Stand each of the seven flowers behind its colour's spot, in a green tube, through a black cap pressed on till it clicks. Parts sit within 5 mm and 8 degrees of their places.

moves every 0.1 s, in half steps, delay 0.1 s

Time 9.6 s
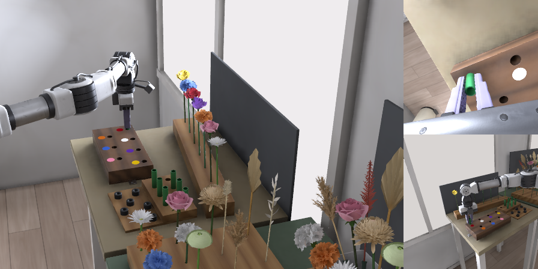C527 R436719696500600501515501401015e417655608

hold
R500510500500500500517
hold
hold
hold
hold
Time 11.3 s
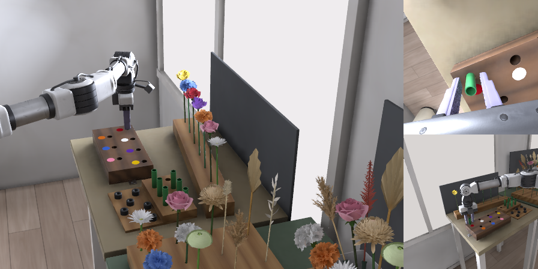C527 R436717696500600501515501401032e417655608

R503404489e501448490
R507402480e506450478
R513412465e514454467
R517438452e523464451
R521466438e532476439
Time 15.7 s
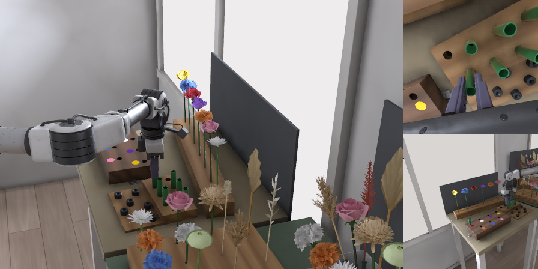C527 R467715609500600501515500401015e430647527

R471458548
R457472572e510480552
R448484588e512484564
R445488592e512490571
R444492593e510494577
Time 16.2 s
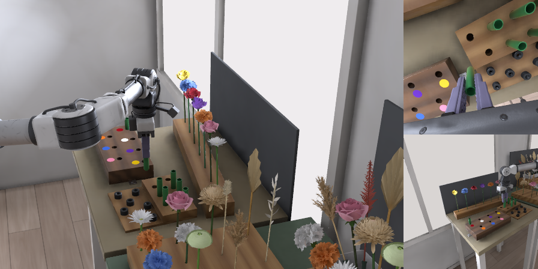C527 R458705622500600500515500401015e432641536

R445494594e508498580
R443496595e504498582
R443498595e501502584
R444500593e495498587
R444500593
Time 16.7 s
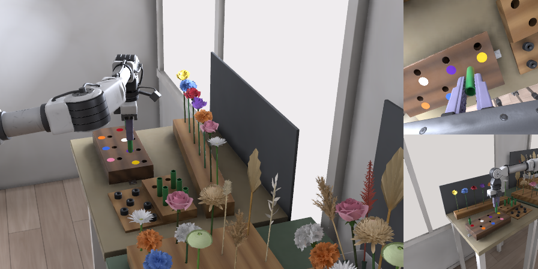C527 R444703647500600500515500401015e433641557

R445500594
R445502594
R445504592e477504590
R449506585e474506585
R460508568e477506565
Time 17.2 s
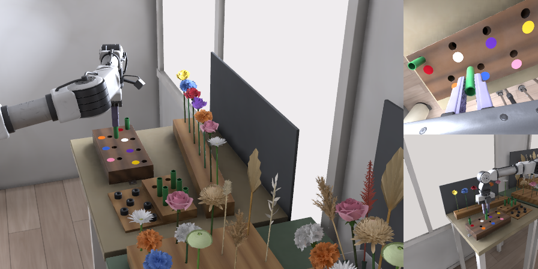C527 R429704671499600500515500401015e429642581

R470514546
R486510524
hold
hold
hold
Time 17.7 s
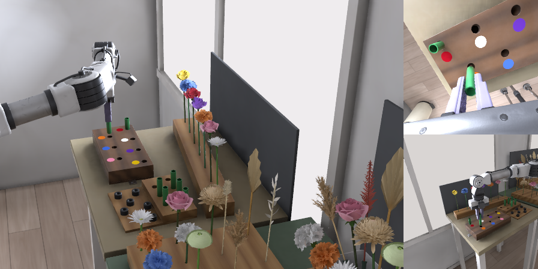C527 R423706681500600501515501401015e426644591

R501510497
R501520497
R502526499
R500528500
R500532500
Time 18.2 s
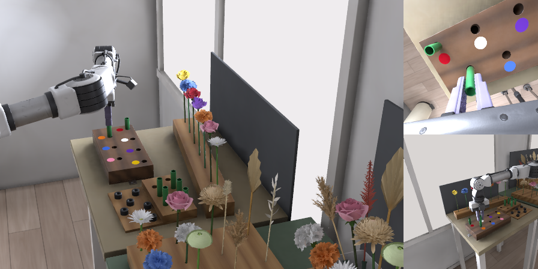C527 R423710681500600501515501401015e426646591

R500538500
R500542500e500512504
R500542500e499512507
R500526500e500510504
hold
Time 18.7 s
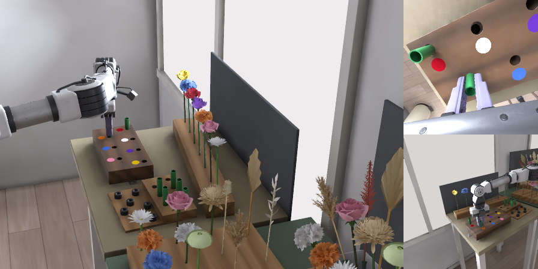C527 R423719681500600501515501401015e426650592

hold
hold
R500508500500500500517
hold
hold
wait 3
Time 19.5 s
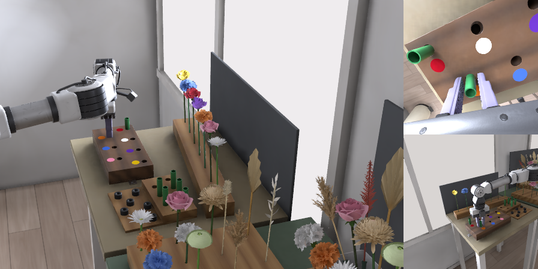C527 R423720681500600501515501401032e426650592

hold
hold
hold
R500474500
R502446499
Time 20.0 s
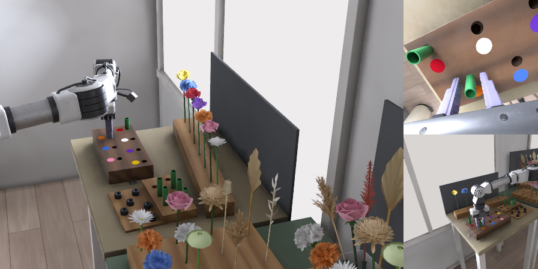C527 R423720681500600501515501401032e426650591

R503416496
R507402492e497450490
R513400482e499448485
R523412471e502452474
R532440459
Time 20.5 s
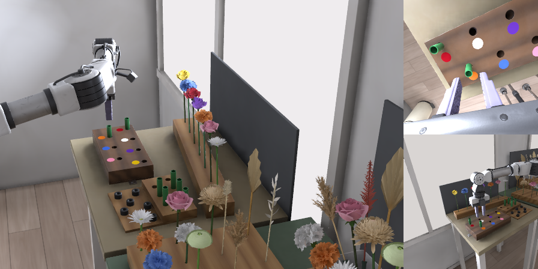C527 R424700679500600501515501401032e426641589

R540466448
R552494433
R562510422e521502427
R567520415e519504423
R567520415e516506421
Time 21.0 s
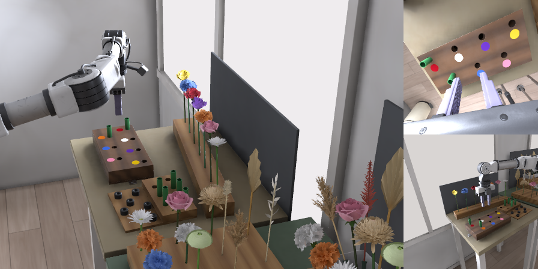C527 R436693665500600501515501401032e430637574

R566520413e513510424
R567518415e509510424
R567518415e505512426
R566520416e503512435
R565520414e500512434
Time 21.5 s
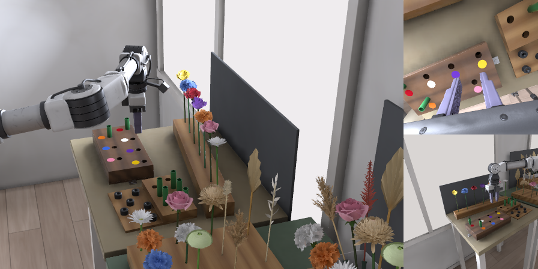C527 R453697643500600501515501401032e433639554

R566518413e498510437
R566518413e496510443
R567520415e494512448
R565522419
R561522423
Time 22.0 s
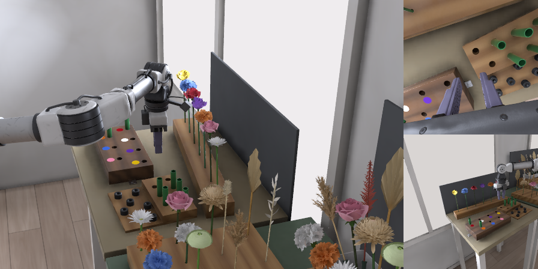C527 R470702620500600501515501401032e432642538

R545526441
R529526461
R514518483
hold
hold
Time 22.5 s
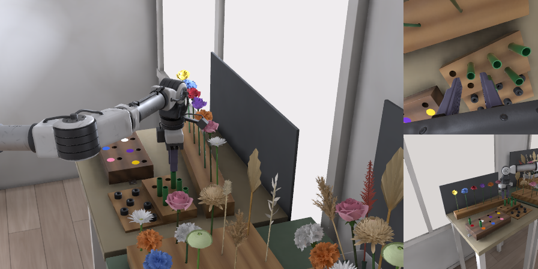C527 R480708607500600501515501401032e432647531

hold
R498524501499500498495e502502504
R499546503
R499554503500500500495
R500546500
